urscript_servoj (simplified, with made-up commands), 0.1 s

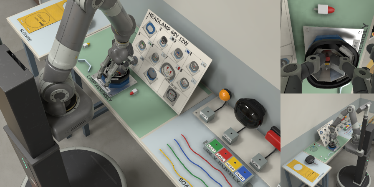R joints 23 19 35 134 -23 41 -165, 410 68 66, -8 4 -100, -99 7 8, 8, tips 0 -16 176, 30 94 176, 0 15 178, -30 95 176. Torso joints 733. Camera -305 -864 1322, 43 47 -77, 75 -66 1
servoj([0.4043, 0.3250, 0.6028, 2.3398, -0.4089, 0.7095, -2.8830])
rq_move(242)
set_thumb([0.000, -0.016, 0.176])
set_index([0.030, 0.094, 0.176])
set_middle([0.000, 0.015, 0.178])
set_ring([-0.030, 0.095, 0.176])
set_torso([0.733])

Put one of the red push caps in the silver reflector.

rq_move(236)
set_thumb([0.000, -0.018, 0.175])
set_middle([0.000, 0.017, 0.178])
set_ring([-0.030, 0.094, 0.176])
